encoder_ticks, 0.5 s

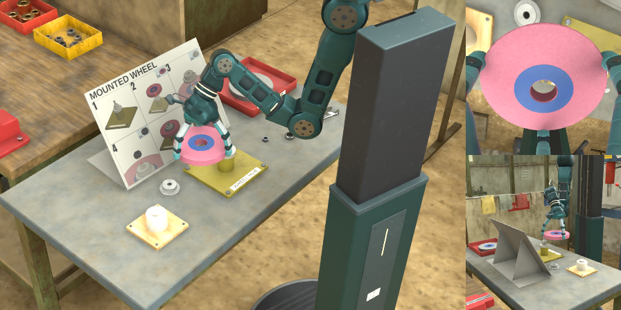R joints -47 5 125 29 -99 145, 273 283 173, 0 0 -100, 7 -100 0, 141, tips 0 -80 153, 69 40 153, -67 39 153. Torso joints 813. Base. Camera -1026 1017 1392, 64 -41 -65, -53 -85 1
1516,2109,3469,2376,920,3700,141,0,-80,153,69,40,153,-67,39,153,813,0,0,2048

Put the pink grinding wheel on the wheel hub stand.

1748,2023,3494,2459,884,3538,127,0,-37,155,13,8,150,-13,8,150,813,0,0,2048
